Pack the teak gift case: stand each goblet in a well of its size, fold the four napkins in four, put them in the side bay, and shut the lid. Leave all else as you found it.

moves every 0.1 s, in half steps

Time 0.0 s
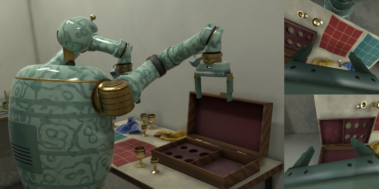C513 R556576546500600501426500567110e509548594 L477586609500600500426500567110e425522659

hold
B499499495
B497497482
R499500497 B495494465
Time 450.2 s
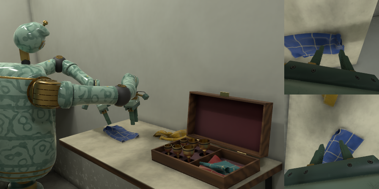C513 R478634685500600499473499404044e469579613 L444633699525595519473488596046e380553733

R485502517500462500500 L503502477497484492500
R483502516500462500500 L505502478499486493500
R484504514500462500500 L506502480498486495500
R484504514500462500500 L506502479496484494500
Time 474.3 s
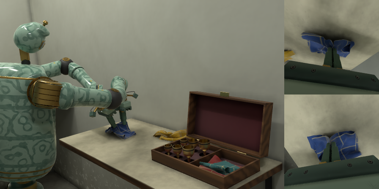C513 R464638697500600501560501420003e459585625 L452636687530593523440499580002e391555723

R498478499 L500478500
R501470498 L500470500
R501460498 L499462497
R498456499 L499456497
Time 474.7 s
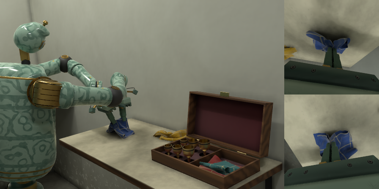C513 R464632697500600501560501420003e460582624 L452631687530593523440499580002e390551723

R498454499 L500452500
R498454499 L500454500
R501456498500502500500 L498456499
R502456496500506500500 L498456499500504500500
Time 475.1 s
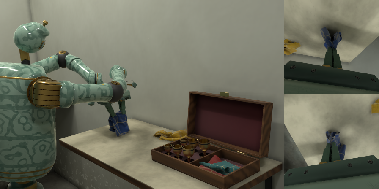C513 R464622697500600501560501420003e461576625 L452621687530593523440499580002e389545723

R503460495500514500500 L498460499500514500500
R505466491500522500500 L499466502500522500500
R505470489500528500500 L498470504500526500500
R506470488500528500500 L497470501500528500500
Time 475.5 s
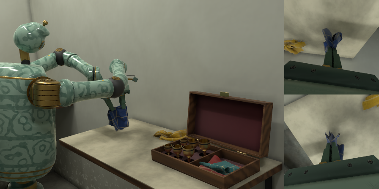C513 R465615696500600501550501413003e463571624 L452614687532593520450499586002e385542726

R506468488500528500500 L500468500500528500500
R507470486500528500500 L503470499500528500500
R507476486503526499500 L503476499500528500500
R507480486503526499500 L502482501503528499500
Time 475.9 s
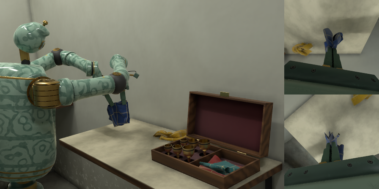C513 R467609693500600502529501404003e466567621 L452607687536593512471499596002e381542730

R507484486504528497500 L502486501504526497500
R507486486504528497500 L503488499504526497500
R507486486504526497500 L503488499504526497500
R507486486504526497500 L503488499504528497500
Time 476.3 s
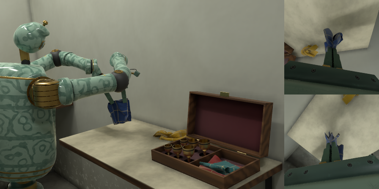C513 R468606690503600504509503400003e469564617 L453605687540592506491497600002e378544732

R506486485505528498500 L504488502504528497500
R506488485505526498500 L504490500504526497500
R506488485504526497500 L505490498504526497500
R506488485504526497500 L507490499504526497500
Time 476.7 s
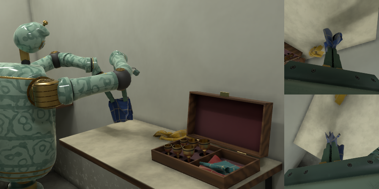C513 R470603687505600506489506401003e471561613 L454603687542591501511494599002e376547734

R506488485504526497500 L507488499504528497500
R506488485504526497500 L507490499504528497500
R506488483505528498500 L507490499504526497500
R506490485505528498500 L507490499505526498500
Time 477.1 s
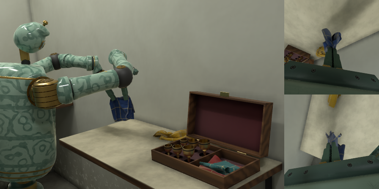C513 R471601684508599507469510405003e474558609 L456601687543590494530491595002e375549735

R506490485505526498500 L508490497505526498500
R504490484507526499500 L508492497508526497500
R505492482508526497500 L510490498508526497500
R505492482508526497500 L511490497508526497500
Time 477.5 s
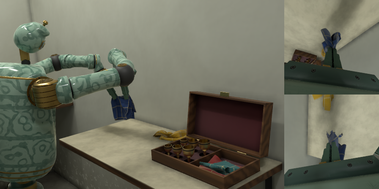C513 R472599681512599510452514414003e476556604 L458599687543590490548486587002e376551735

R506492485507526499500 L511492497507526499500
R506492485507526499500 L511492497507526499500
R504492484508526497500 L511490497507526499500
R504492484508526497500 L511490497508526497500
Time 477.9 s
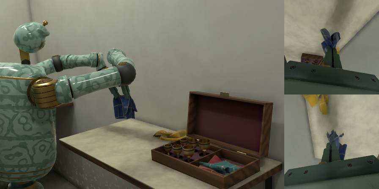C513 R474598677515598513436520426003e477554600 L461597687542590487564482575002e378552734

R504492484507526499500 L511490497508526497500
R503494486505524498500 L511492497506526496500
R503494486505522498500 L511492497505524498500
R502494487505520498500 L508492497505520498500
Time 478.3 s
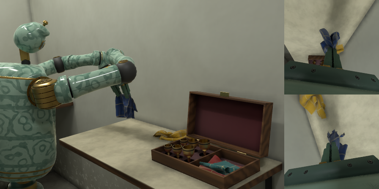C513 R474596674519597514424523439003e478551596 L464595686540590483576477561002e380553733

R500496491505516498500 L506494496505514498500
R500496496503510499500 L504496497503508499500
L500496500502504501500
R501498498
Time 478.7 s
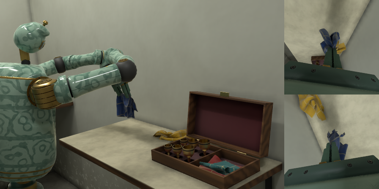C513 R475596673520597515419525446003e478550595 L465595686539590482580475554002e381554732

hold
hold
L498500499
hold
hold
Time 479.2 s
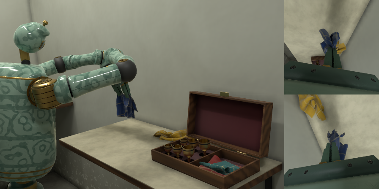C513 R475596673520597515420525446003e478550595 L465595685539590482580475554002e381554732

B500497500
B499492500
B498486500
B497481500
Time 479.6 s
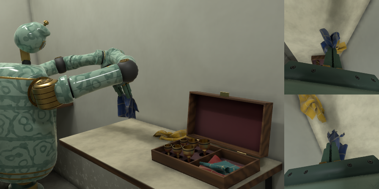C513 R476596671520597515420525446003e480550592 L466595683539590482580475554002e383554729

B497475501
B496470501
L501498498 B496465500
B495460500
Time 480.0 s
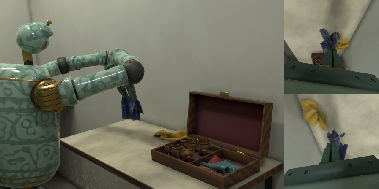C513 R482596660520597515420525446003e486550581 L472595672539590482580475554002e389554718

B494456501
B494452501
B494448501
B493445501
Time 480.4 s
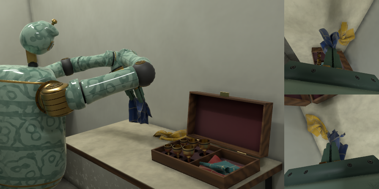C513 R493596640520597515420525446003e496550564 L483595652539590483580475554002e398554701

B492443500
B492440500
B492438501
B493437501
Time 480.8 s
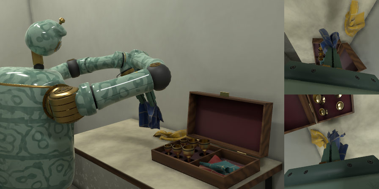C513 R505596617520597515420525446003e508550541 L495595629540590483580475555002e410554678

B492437501
B492438501
B492438501
B492438500
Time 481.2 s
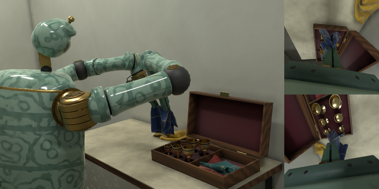C513 R517596597520597515420525445003e521550518 L507595609540590483580475555002e423554655

B492440500
B493442501
B493445501
B493447501
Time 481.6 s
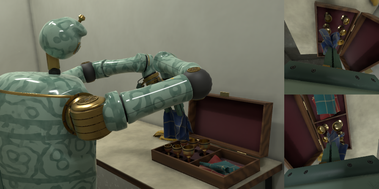C513 R530596573520597515420525445003e533550496 L520595585540590483580475555002e435554633

B494450500
B495455500
B495459501
B495464501
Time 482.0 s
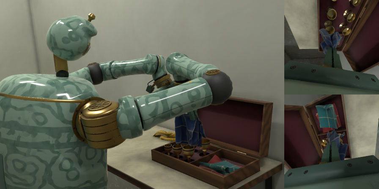C513 R540596556520597515420525445003e543550479 L529595568540590483580475555002e444554616

B496468500
B497474500
B497479500
B498485500
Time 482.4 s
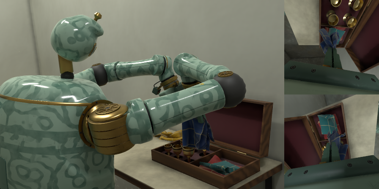C513 R545596547520597515420525445003e549550469 L535595559539590483580476555002e450554605

B499491500
hold
hold
hold
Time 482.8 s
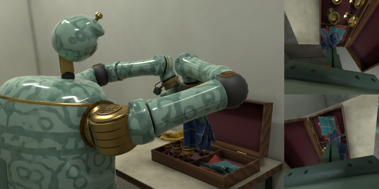C513 R545596546520597515420525445003e550550467 L535595558540590483580475555002e451554603

hold
hold
hold
hold
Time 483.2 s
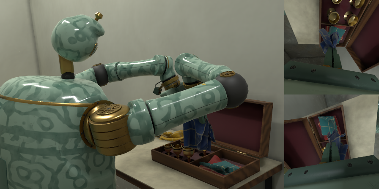C513 R545596546520597515420525445003e550550467 L535595558540590483580475555002e451554603

hold
hold
hold
hold
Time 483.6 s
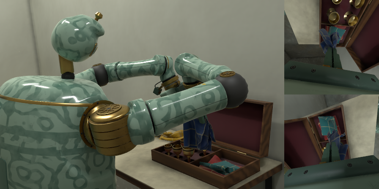C513 R545596546520597515420525445003e550550467 L535595558540590483580475555002e451554603

hold
R502500501 L503500499
R508500502501500498500 L508500502501500498500
R518502505502500496500 L518502505502500496500
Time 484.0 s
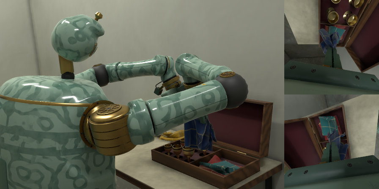C513 R547596546521597516421526445003e550550467 L537595558540590483580475555002e452554603

R526504506503500495500 L526504506505500496500
R532506507505500494500 L532506507505500494500
R536506509505500494500 L534508508505500494500
R536506509505500494500 L537508510506500492500
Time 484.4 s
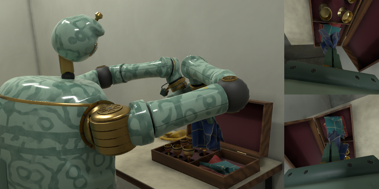C513 R554597548524595519422531446003e550553467 L544597560544589486579470554002e455556600

R537508512504500493500 L537506510505500491500
R537508510505500494500 L537506510505500491500
R537508512506500492500 L537508512506500492500
R537508512506500492500 L537510512506500492500
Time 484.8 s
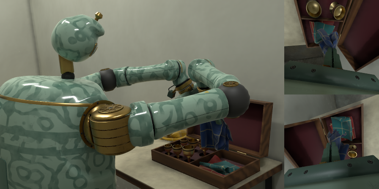C513 R562600551529593522423537447003e551557467 L552599562548587489577464553002e459558597

R536510514507500490500 L536512514506500492500
R534512513507500490500 L535514516507500490500
R533514515507500490500 L533514515508500488500
R533514515508500488500 L533514515508500488500
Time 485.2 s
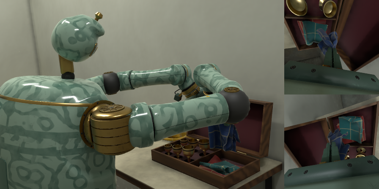C513 R570603554535590527426544449003e551561467 L560602566554584494574456551002e462561594

R532514516508500488500 L533516515508500488500
R533514515508500488500 L533516515508500488500
R533518515507500490500 L530516515508500488500
R528520515507500490500 L528520515507500490500
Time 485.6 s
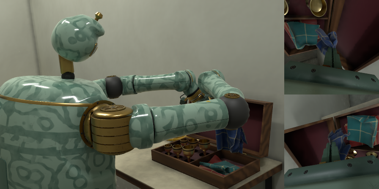C513 R577607557542585531430552452003e551565468 L567606569561580498570447548002e464565592

R523524512507500490500 L525524513507500490500
R516530508 L518530509
R509534505502500496500 L509534505
R505532503 L504532502
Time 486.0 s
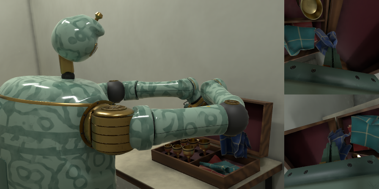C513 R580613559545583533432556454003e550569469 L570613571563578500569444546002e466570590

R500528500 L500530500
R498520499 L500520500
R498510499 L498510499
R498504499 L498504499
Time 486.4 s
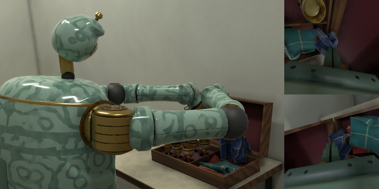C513 R581617559546582534432557454003e550572468 L570617571563578500569444546002e466572589

hold
hold
hold
hold
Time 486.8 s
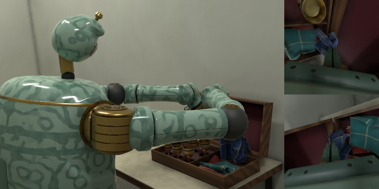C513 R580618559545582534432557454003e550572468 L570617571563578500569444546002e466573589

hold
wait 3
R498498499502500501500 L498500499502500501500
R496500498504500502500 L497500496
R495504493505500503500 L495502493504500502500
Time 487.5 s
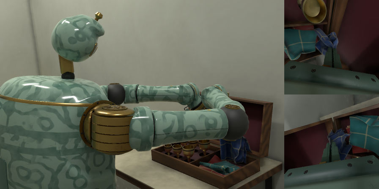C513 R580618559545582535431557455003e550572468 L570617570563578501569444546002e466572589

R494508490505500503500 L494504490507500504500
R490510488506500505500 L490506488509498505500
R488512489506498505500 L488508487506500505500e504490497
R487510486 L485506486503500504500
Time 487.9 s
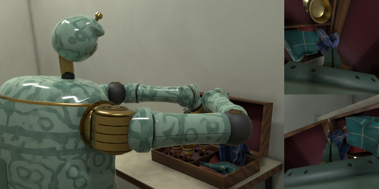C513 R578620556542582539430556456003e551574464 L568619568560580505571444544002e466571588

R484508487 L484506487
R482506486 L483506489
R482506486 L481508488
R483508489 L482508486
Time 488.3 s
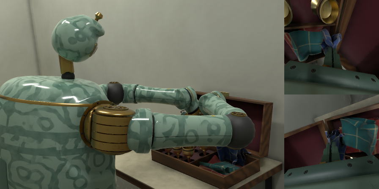C513 R575622554542582539430556456003e552576460 L565620565560580505571444544002e465571590

R483508489 L484508487
R483508489 L484508487
R484508487 L483508489
R483510489 L483510489
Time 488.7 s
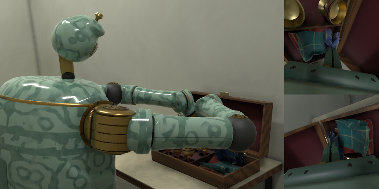C513 R572624552542582539430556456003e552577458 L562622563560580505571444544002e464572592

R483510489 L483510489
R485510490 L485512490
R485510490 L485512490
R485512490 L485512490498500499500
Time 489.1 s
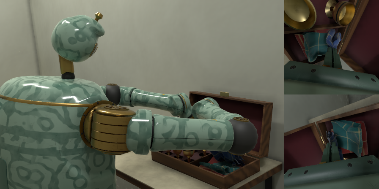C513 R569626550542582539430556456003e552578457 L559625561560580505571444544002e462574593

R485512490498500499500 L485510490
R487510491 L487510491
R488508494 L488508492
R491504495 L492506494499500497500
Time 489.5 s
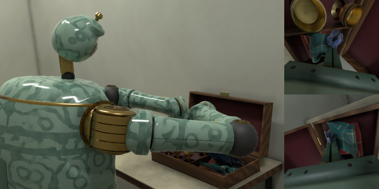C513 R566629548542582538430556456003e552579455 L556627559560580504570444544002e461575594

R496502495 L495504497
R497500496 L496502498
hold
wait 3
R498500499 L498500499
